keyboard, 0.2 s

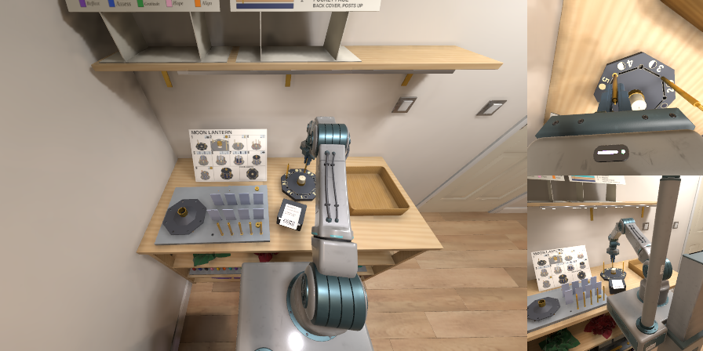R 249 704 719, 0 100 0, 53 0 -85, 9. Base. Head -1 49. Camera 811, 0 75 66, 100 0 0

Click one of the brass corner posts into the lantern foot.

> z17
